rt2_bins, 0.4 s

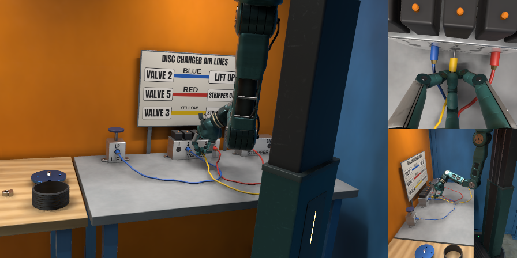R 400 -219 895, 34 -13 -93, -74 -64 -19, 6, tips 0 -12 153, 9 5 153, 10 -6 134. Base. Camera -529 927 1356, 63 -74 -24, -74 -66 8

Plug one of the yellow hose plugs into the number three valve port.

0 131 127 130 128 128 128 252 128 131 127 128 128 128 128 128 128 128 128 128
